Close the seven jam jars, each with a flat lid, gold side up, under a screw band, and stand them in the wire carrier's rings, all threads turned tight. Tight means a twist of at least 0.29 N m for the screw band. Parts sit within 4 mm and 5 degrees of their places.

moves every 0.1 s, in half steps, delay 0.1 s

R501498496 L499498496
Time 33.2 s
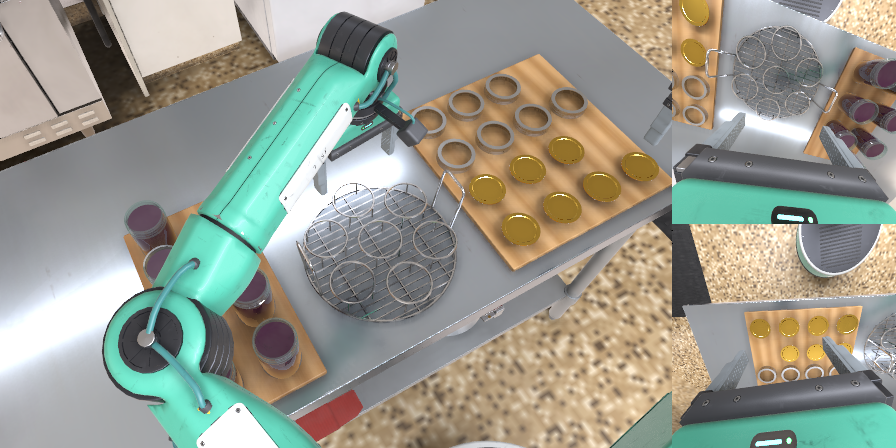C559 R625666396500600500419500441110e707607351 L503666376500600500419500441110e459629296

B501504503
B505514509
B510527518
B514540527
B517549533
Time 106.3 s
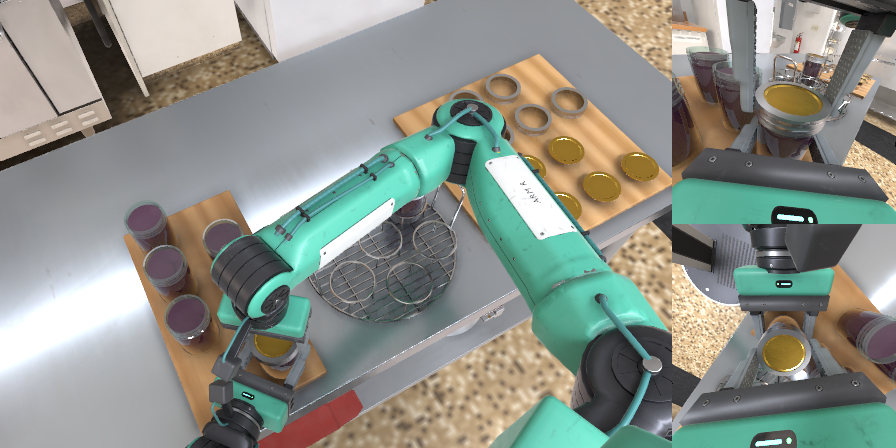C559 R474699322500600500402500520073e544658381 L476710327536524590593500462066e427718193

hold
hold
R501486498
R501464498
R504434499e494446506
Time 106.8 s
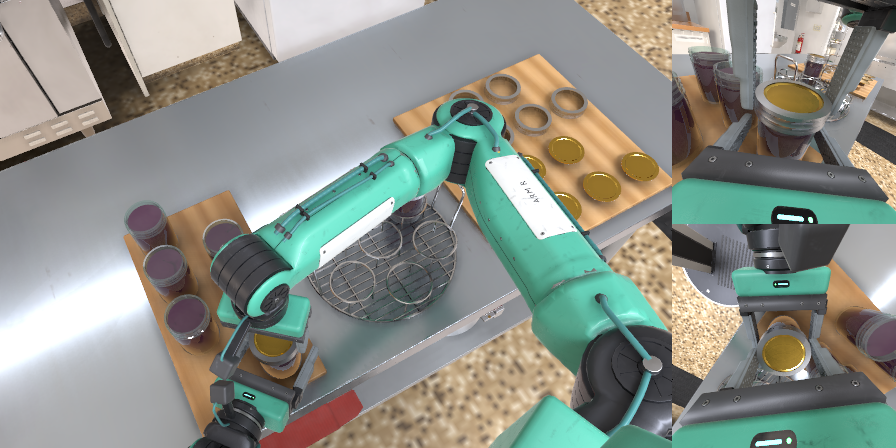C559 R474697322500600500402500522073e543658381 L476710328535524590593500464093e429719192

R508406502e502410513 L501498498
R522396511e523392515
R539398524e548410515
R553406537e573416514 L498498487
R563414546e583432509 L491496468
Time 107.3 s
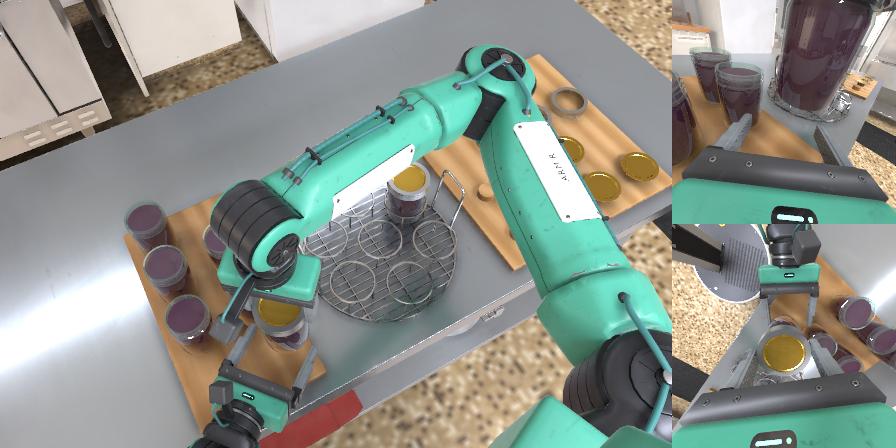C559 R479674326500600500402500521073e548637384 L476710327535524590593500464093e429719192

R572434553e598466509 L481492446
R583468559500498500500e615500508 L473490429
R589492565e625512501 L464488426
R592502568 L451488435
R590502567 L440492457
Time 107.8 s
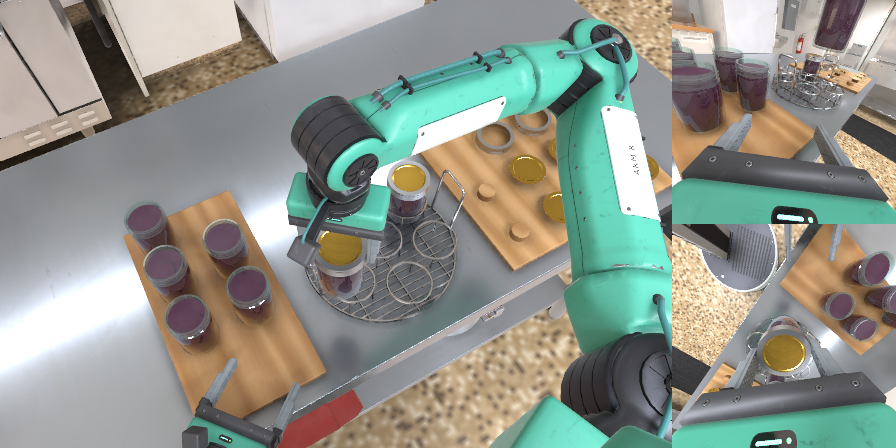C559 R500664343500600500402500521073e576629386 L469708311535525590593500464093e423713177

R588502567 L427494484
R590502569 L420498507e431412500
R590502567500498500500 L420496524e432410519
R589502565 L422498531e437414529
R584502561 L426500532e450430533
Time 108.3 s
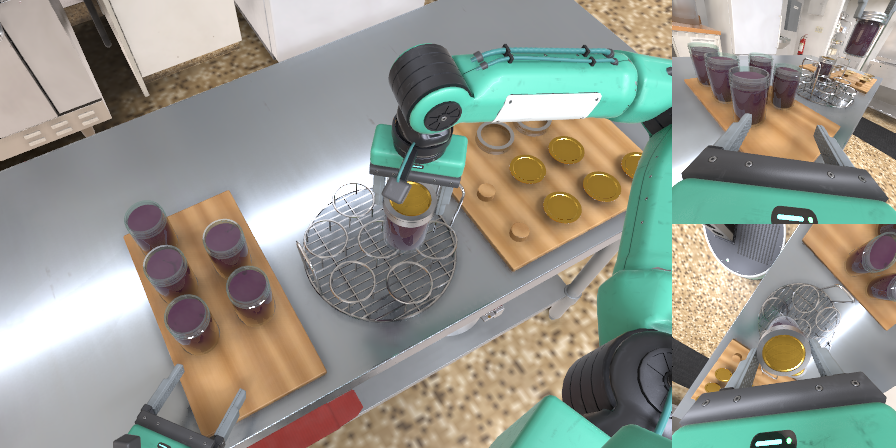C559 R524665362500600500402500520073e610634378 L448707311535524591593500464093e407693171

R570500551 L436496533e471460533
R552498537 L458496533e490494533
R531496522 L482498526e500508527
L495498511e502506513
R502494499 Le501502504
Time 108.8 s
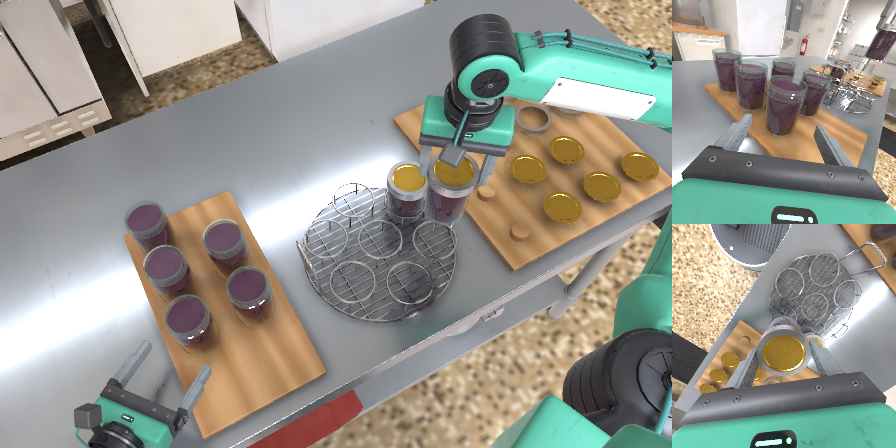C559 R538666373500600500402500520073e628636368 L436707320535524591593500464093e400684179

hold
L501498496
hold
R499500496
R497516495
R497536495
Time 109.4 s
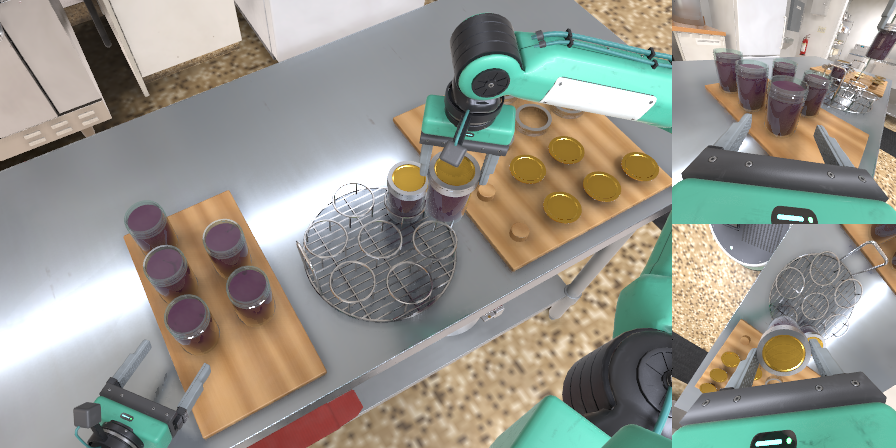C559 R538667373500600500402500520073e628636368 L436707320535524591593500464093e400684179

R497560495
R499574496
R501572496
R501558496
R501548496
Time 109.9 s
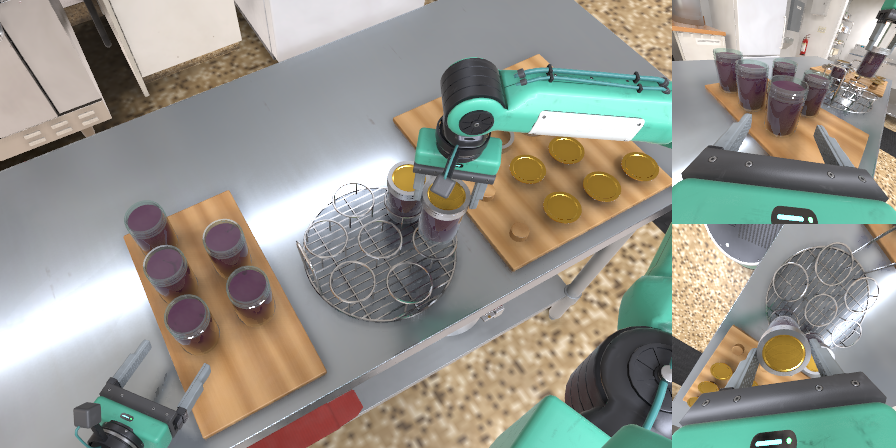C559 R538684373500600500402500520073e631638366 L436707320535524591593500464093e400684179

R501542496
R501538498
R499536498
R499530498
R501520496
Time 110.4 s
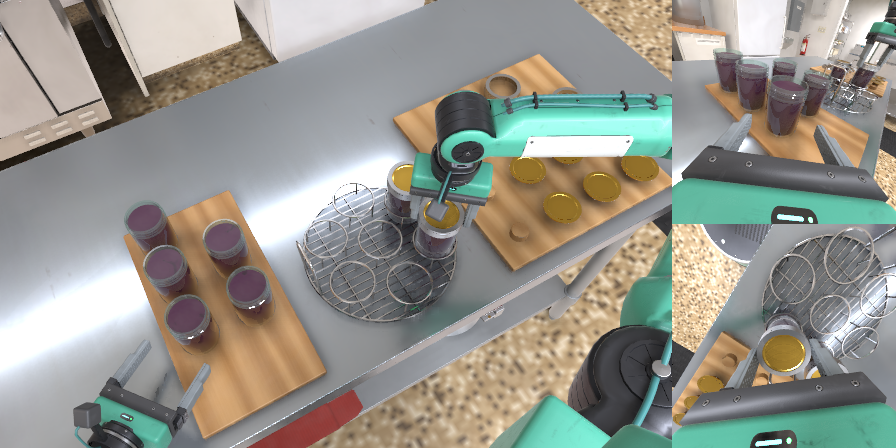C559 R538697373500600500402500520073e631639366 L436707320535524591593500464093e400684179

R501510496
R501506496502500501511
hold
hold
hold
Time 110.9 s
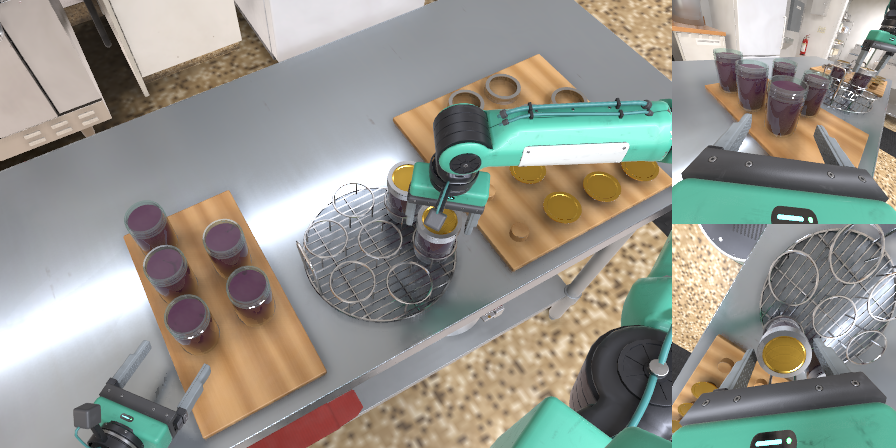C559 R538701372500600501402500520084e631639366 L436707320535524591593500464093e400684179

R501494498
R501474498
R505454497
R528444504
R557444513
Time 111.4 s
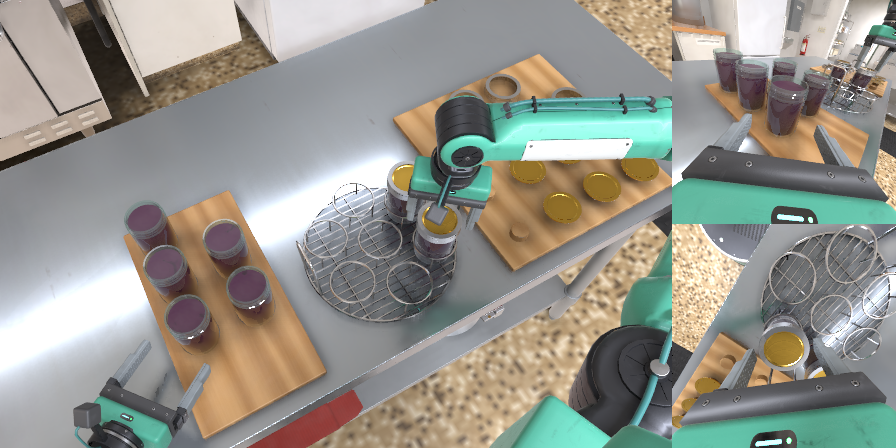C559 R538696373500600500402500520084e632639366 L436707320535524591593500464093e400684179

R582460521
R597474523e570496429
R601486526e566502426
R601494526e559498424
R596512527500500500500e551496428
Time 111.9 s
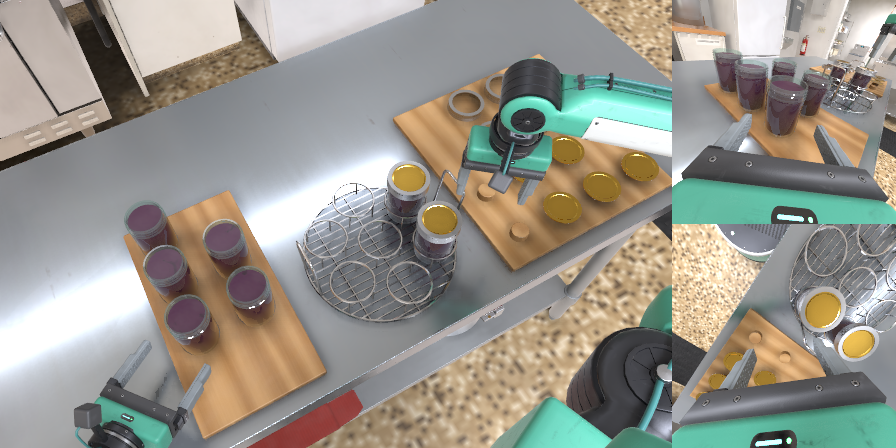C559 R560687379500600501402500520084e649637349 L436707320535524591593500464093e400684179

R593534524
R587550524
R581560523
R575562521
R570558517e514500469
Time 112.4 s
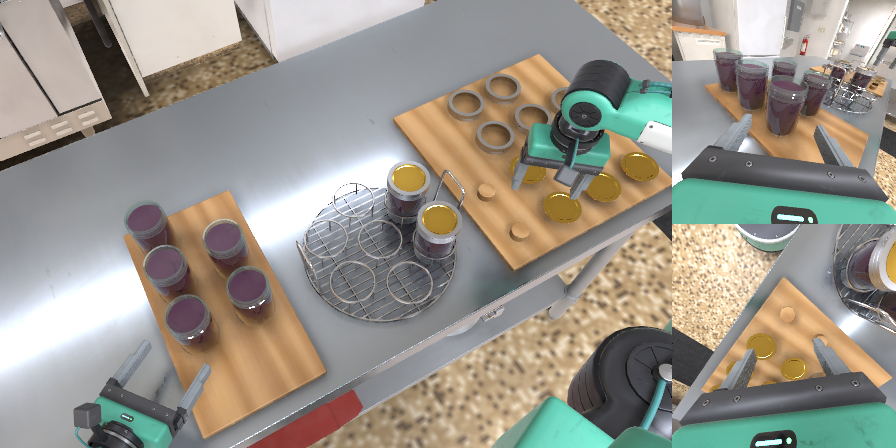C559 R584697387500600500402500520084e660635331 L436707320535524591593500464093e400684179

R557548513
R539532510
R520514504
hold
hold
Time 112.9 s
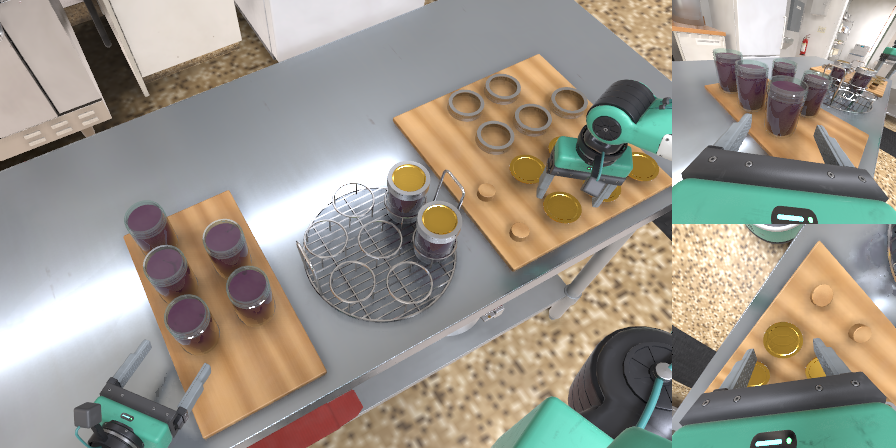C559 R598708391500600500402500519084e662634325 L436707320535524591593500464093e400684179

hold
L505500512
R501500498 L510504528e498502535
R501512498 L515506540e498502548
R501524498 L517508547e498502554
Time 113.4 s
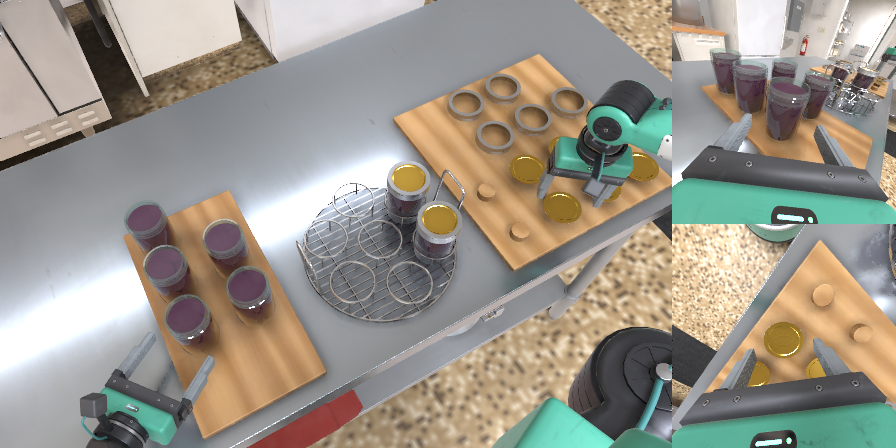C559 R598709391500600500402500520084e662634325 L437708324535524591593500464093e400685183

R501530498 L519506548e500504554
R501530498 L519506541e502506549
R501524496 L513504531
R501516496 L510502522
R499508496 L503500509
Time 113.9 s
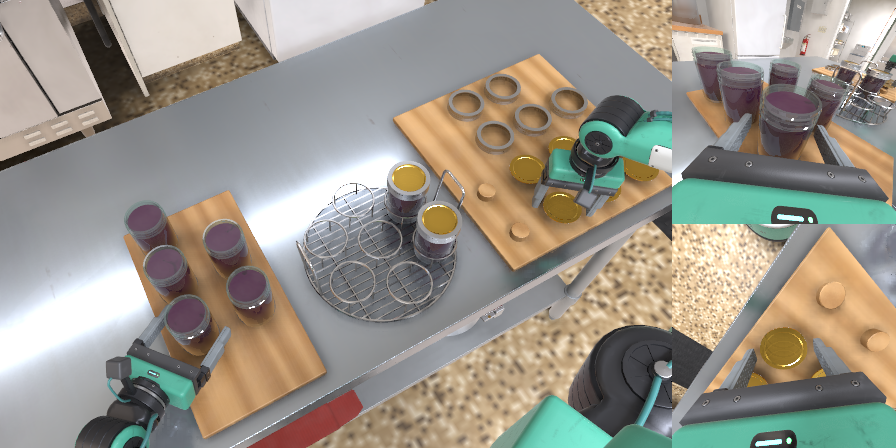C559 R598717391500600500402500519084e662634327 L442710336535524591593500464093e400686196

R499500498
hold
R501498498500500500470 L501498496502500501460
L501498496502500501460
L501498498500500500460
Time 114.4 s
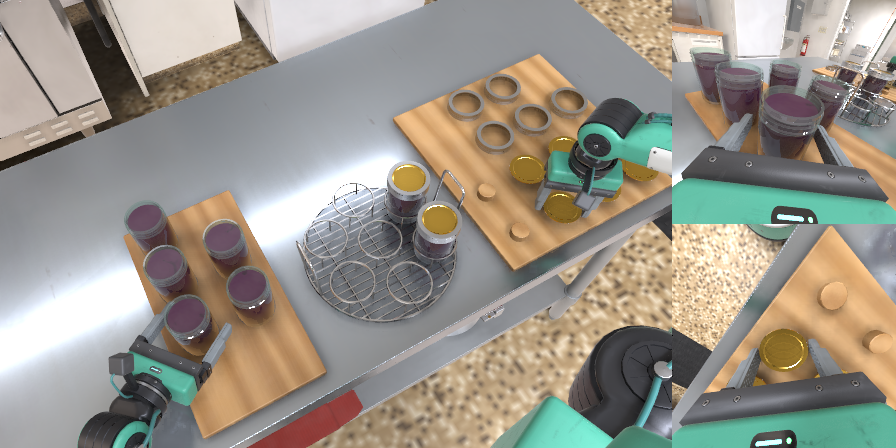C559 R598718391500600500402500519066e661634328 L442710337535524591593500464080e400687197

hold
R501494498
R499472498500498500500
R495448494500496500500e505504489
R474430488500494500500e500506500
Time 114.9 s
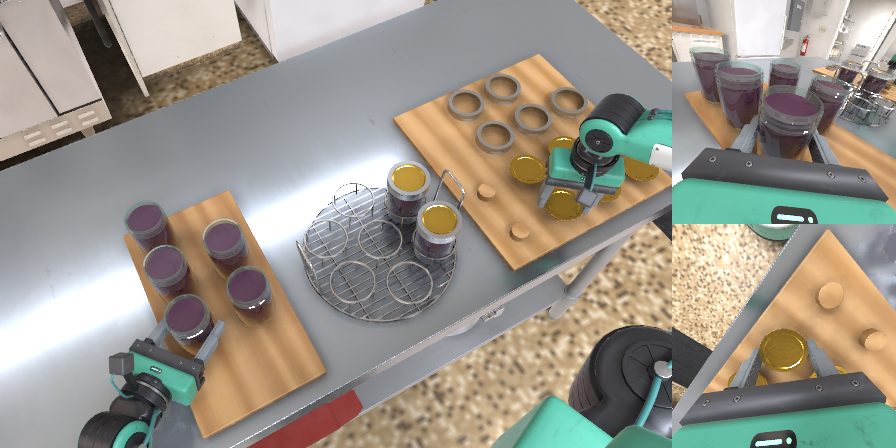C559 R598714391500600500402500518065e662634327 L442710337535524591593500464066e400687197

R451420483500490500500e493504515
R433418480500486500500e487502529
R426424475500486500500e481508540
R416432472500486500500e470506556
R408444472498484499500e462506570
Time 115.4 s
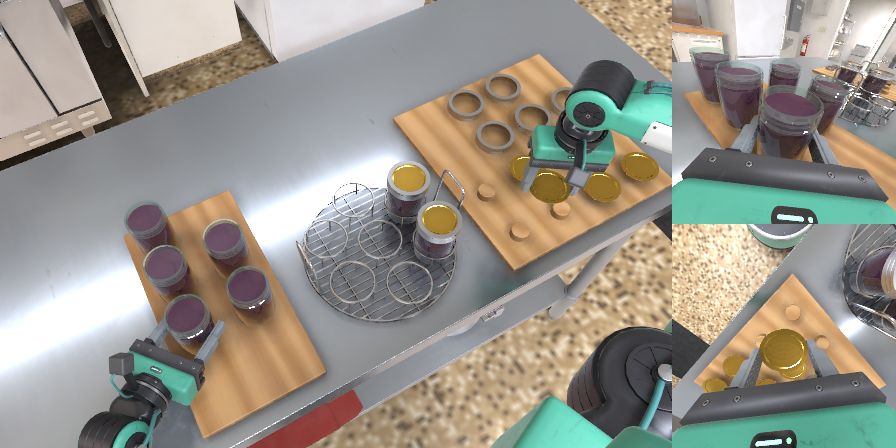C559 R582694386500600501400500508065e660635331 L442710337535524591593500464066e400687197

R402460470498484499500e453506578
R399470469500486500500e446506582
R397478467500486500500e436508585
R395484468499484502500
R395492468499484502500
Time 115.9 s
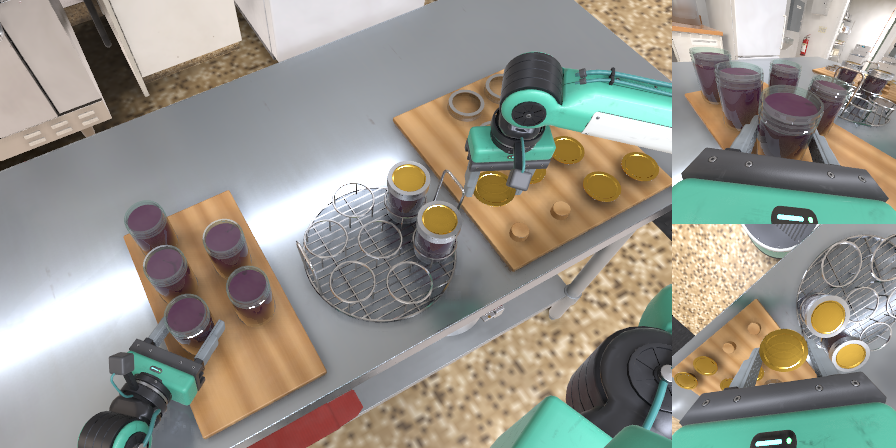C559 R555685378501600500400501494065e647637351 L442710337535524591593500464066e400687197

R395496468500484500500
R395496468500486500500
R395496468500486500500
R395498468501484502500
R393498467501484502500e386502559
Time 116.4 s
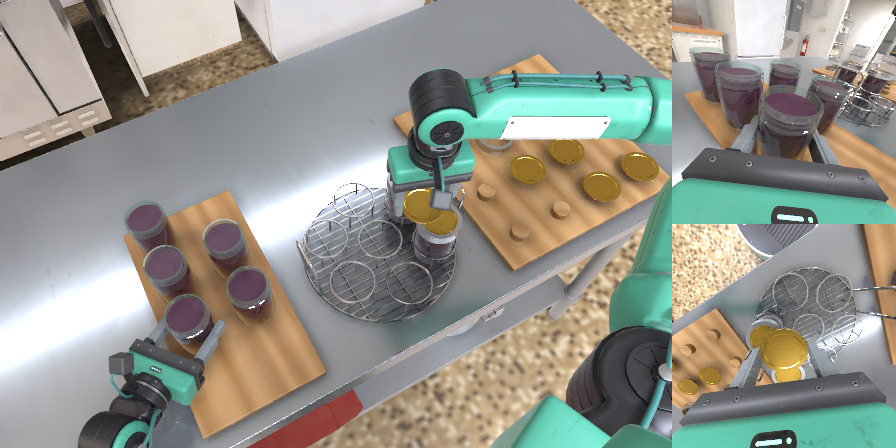C559 R526684370501600500402500480065e622639373 L442710337535524591593500464066e400687197

R395498468500486500500e382498550
R395496468500486500500
R397498469500486500500
R395498468501484502500 L501498496
R395500468501484502500
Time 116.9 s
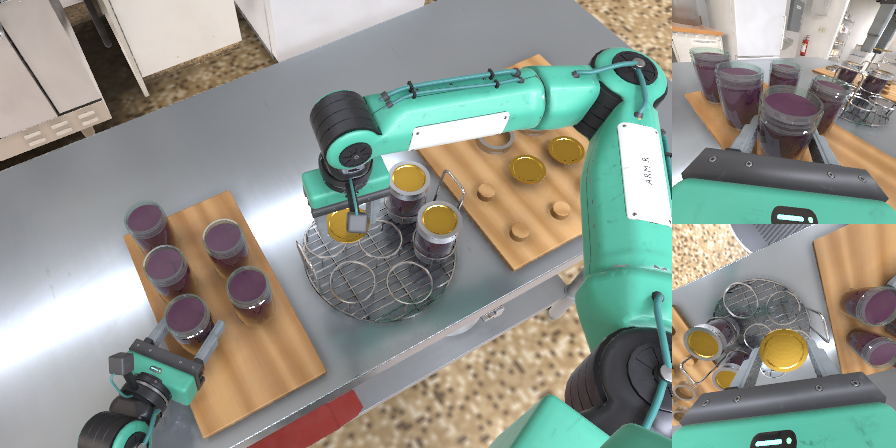C559 R497685362501600500406501467065e590639385 L442710337535524591593500464066e400687197

R395500468499484502500e383498508
R395500468500486500500
R397500469502486501500
R395502468501486502500
R397502469499484502500
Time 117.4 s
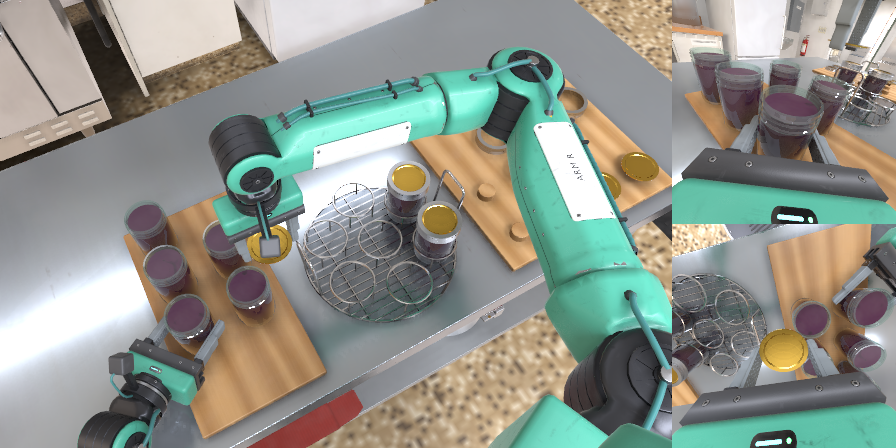C559 R469685353501600500411501454065e558640386 L442710337535524591593500464066e400687197

R394504470499484502500
R394504470501486502500e395496468
R399504469502486501500e400492463
R404502471502488501500
R425500477499492502500
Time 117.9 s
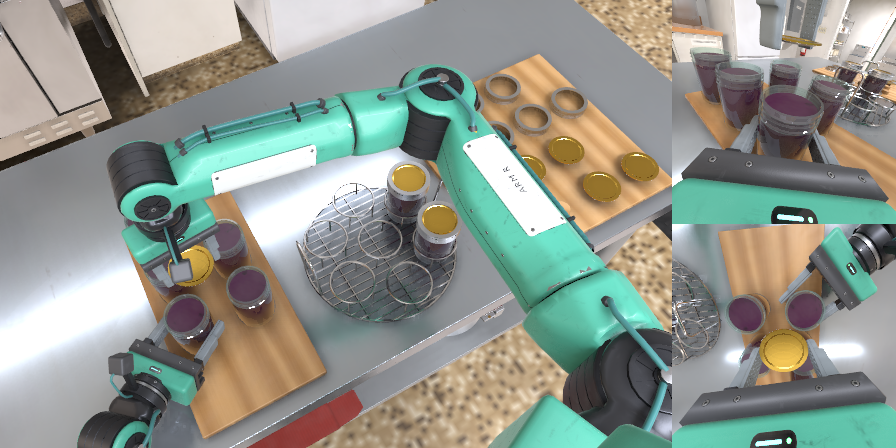C559 R440687345501600500419501442065e530639378 L442710337535524591593500464066e400687197

R448500486
R475498494501498502500
R494498498
hold
hold
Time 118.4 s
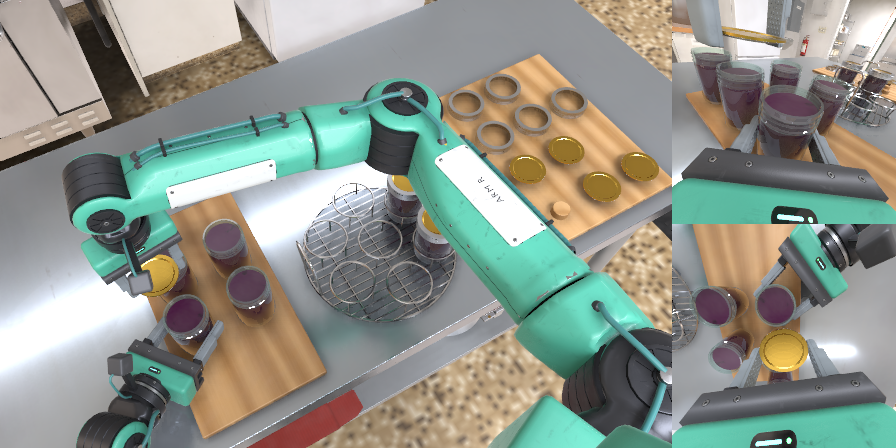C559 R430687342500600500421500439065e519639373 L441710337535524591593500464066e400687197

hold
hold
R504498501
hold
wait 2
R510500486
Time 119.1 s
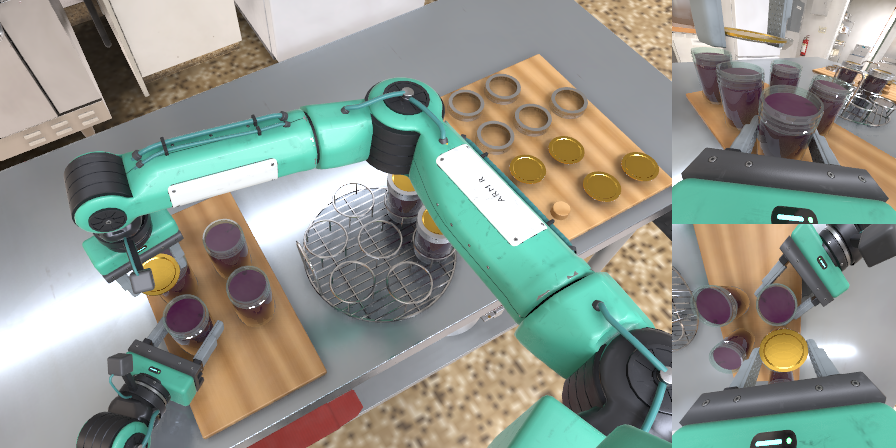C559 R431687343500600500420500439065e519639373 L441710337535524591593500464066e400687197

R521504473
R533512462
R536518457
R533526462
R523532472e504518501
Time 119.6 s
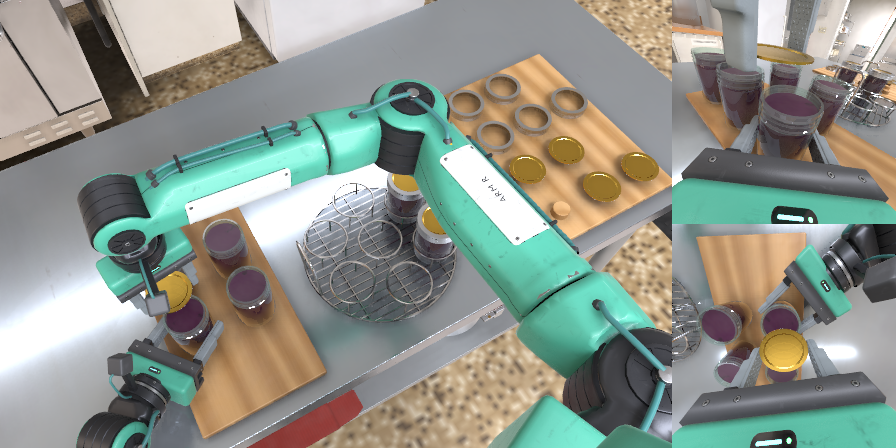C559 R436690335500600501420500439065e521641374 L441710337535524591593500464066e400687197

R513532483e504514501
R507526492e502510501
R506516495
R503512497498500499519
hold
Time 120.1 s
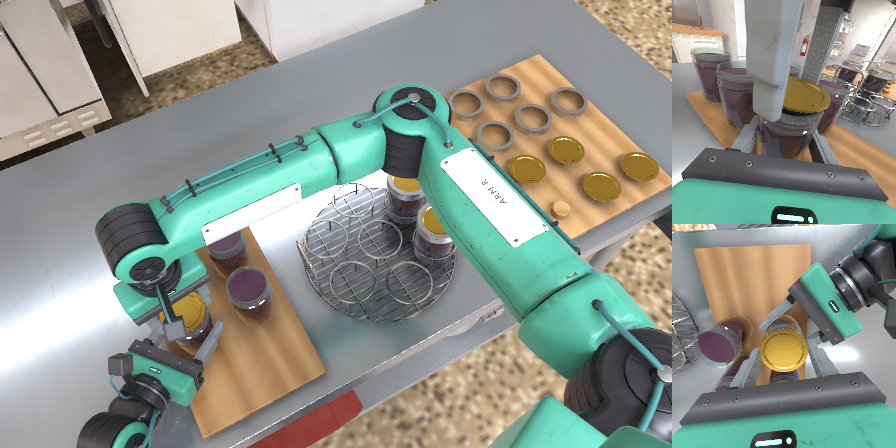C559 R439696332500600501421501439065e522644375 L442710337535524591593501464066e400687197

hold
hold
R502492499
R502474499499496502500
R506454502500492500500
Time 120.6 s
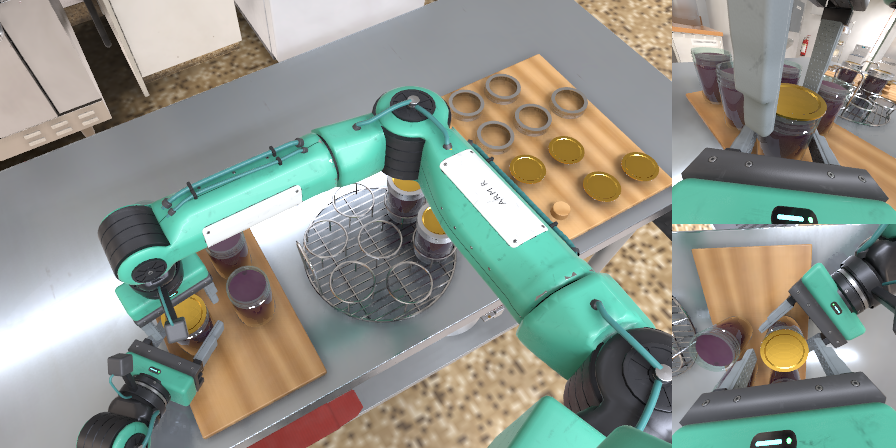C559 R440698331500600500420500439084e522645375 L441710337535524591593500464066e400687197

R531452522500484500500
R562460544500474500500
R583470559500468500500
R586478560500464500500e592488534
R586486562500462500500
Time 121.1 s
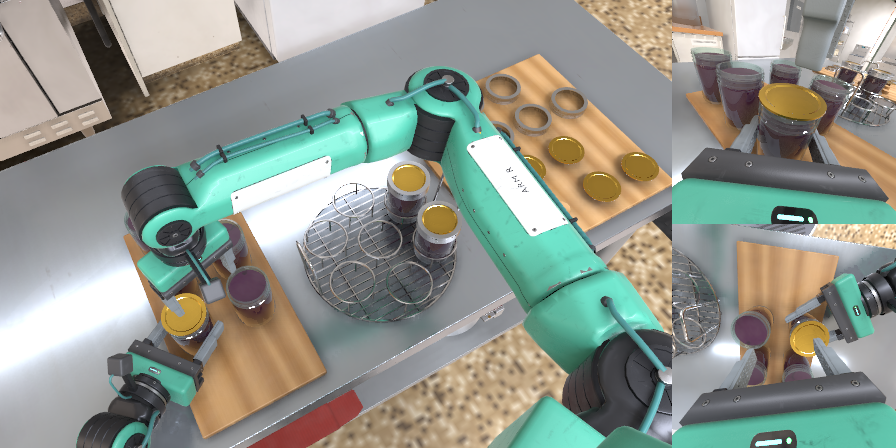C559 R450687340500600500433500426084e534641380 L441710337535524591593500464066e400687197

R586486562500462500500
R586488562500462500500
R586488562501462498500
R586490562501464498500
R588492562500464500500e597492503
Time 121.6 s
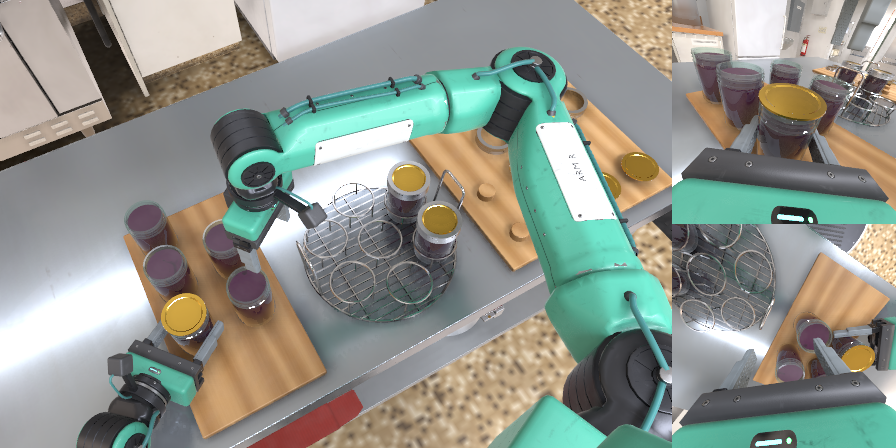C559 R473684357499600500463500407084e561640387 L441710337535524591593500464066e400687197

R586492560500462500500
R586492560502462501500
R584494561502462499500
R586494562501462498500
R586496562500462500500
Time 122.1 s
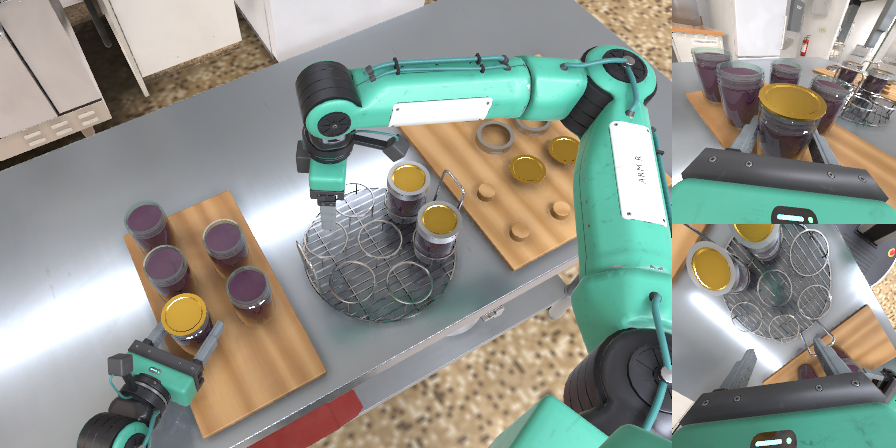C559 R496682374499600500498500400084e589639385 L442710337535524591593500464066e400687197

R586498562500462500500
R584498559500462500500
R584498561502462501500
R586502562502464499500
R584508559502464499500
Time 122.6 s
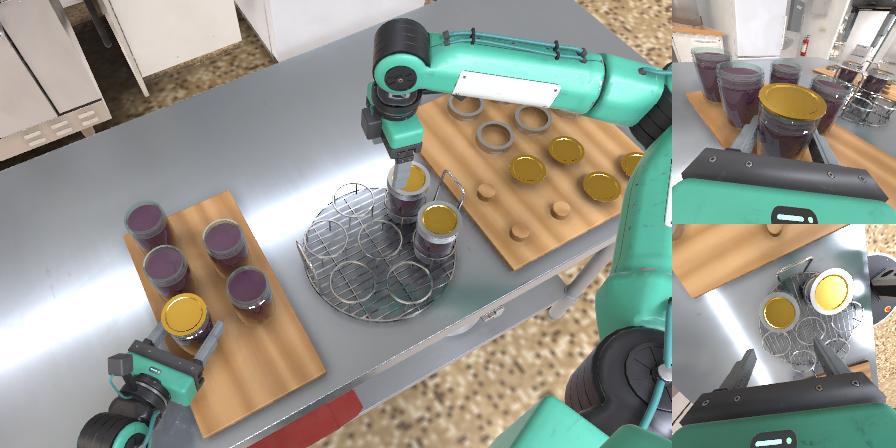C559 R519682392499600499533500406084e612639378 L442710337535524591593500464066e400687197

R583514559500462500500
R583520559500462500500
R581526558502462501500
R579530557502462501500
R579536557502462499500
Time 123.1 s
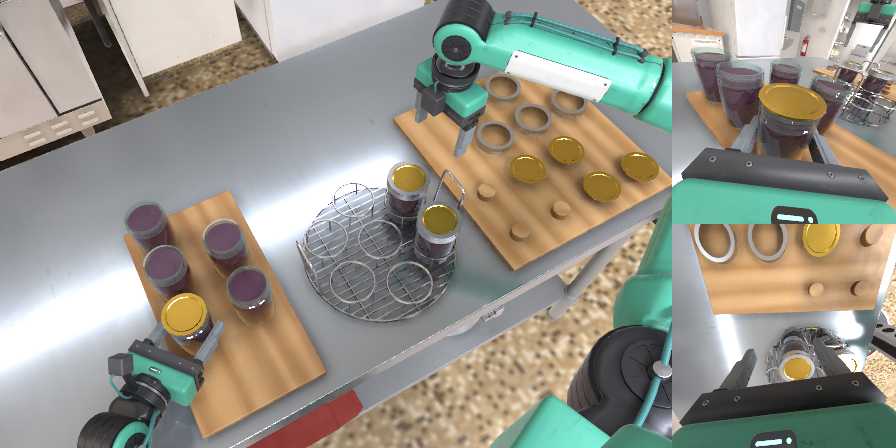C559 R542687409499600499564500423084e627639369 L442710337535524591593500464066e400687197

R577544555502462499500
R574550552502462501500
R570554551502464501500
R566554550502466501500
R563552546502470501500
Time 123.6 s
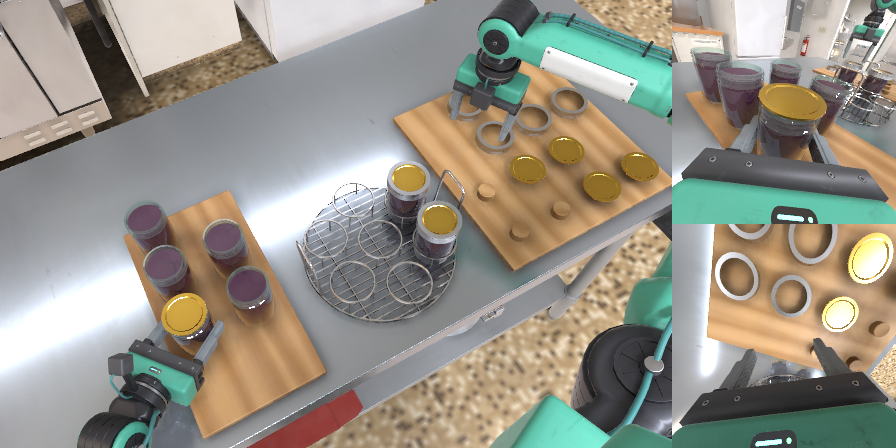C559 R560699423500600499585500447084e634638364 L442710337535524591593500464066e400687197

R550540534502480501500
R535528523502488501500
R516512509
R506502502
R501496498501500498500
